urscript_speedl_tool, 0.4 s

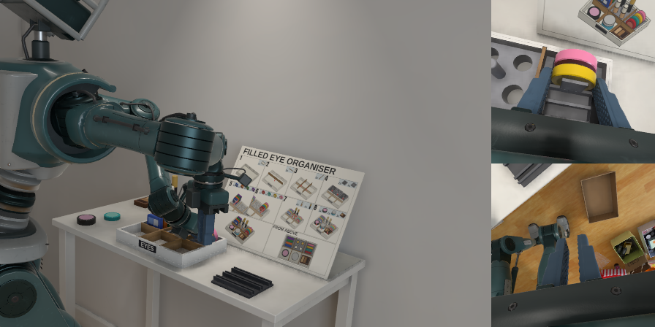R -60 445 1153, 0 100 0, 52 0 -86, 13. L -82 561 1463, 47 65 60, 79 -1 -62, 51. Base. Camera 604, 2 23 97, 100 -7 0

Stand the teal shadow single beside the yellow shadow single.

speedl(in_tool([0.000, 0.000, 0.000, 0.00, 0.00, 0.00]), a=5) # right
rq_move(225) # right
speedl(in_tool([0.007, 0.000, -0.007, 0.00, 0.00, 0.00]), a=5) # left
rq_move(124) # left
set_base([0.000, 0.000, 0.000])
